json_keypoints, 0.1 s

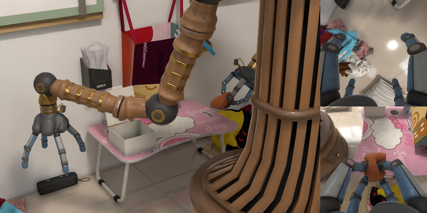R 569 -251 354, 0 74 -67, 71 -48 -53, 23, tips 0 -23 176, 19 0 174, 0 20 174, -19 1 174. L 511 611 349, 0 0 -100, 0 -100 0, 195, tips 0 110 179, 110 0 179, 0 -110 179, -110 0 179. Base. Camera -1020 1072 1197, 79 -47 -39, -52 -85 -2
{"right": {"points": [569.4, -340.3, 434.2, 554.3, -241.2, 364.8, 584.4, -261.5, 342.4], "thumb": [0.0, -22.6, 175.6], "index": [19.3, -0.1, 174.5], "middle": [-0.3, 19.6, 174.0], "ring": [-19.2, 0.7, 174.0]}, "left": {"points": [511.3, 611.4, 468.9, 511.1, 503.8, 348.8, 511.1, 719.2, 349.0], "thumb": [0.0, 109.8, 178.8], "index": [109.8, 0.0, 178.8], "middle": [0.0, -109.8, 178.8], "ring": [-109.8, 0.0, 178.8]}, "base": [0.0, 0.0, 0.000]}

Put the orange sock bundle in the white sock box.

{"right": {"points": [561.2, -295.0, 474.6, 551.2, -204.6, 395.2, 570.4, -218.2, 381.9], "thumb": [0.0, -20.4, 175.1], "index": [15.6, -0.1, 172.9], "middle": [-0.2, 16.7, 172.9], "ring": [-15.7, -0.3, 173.0]}, "base": [0.1, 0.1, 0.000]}
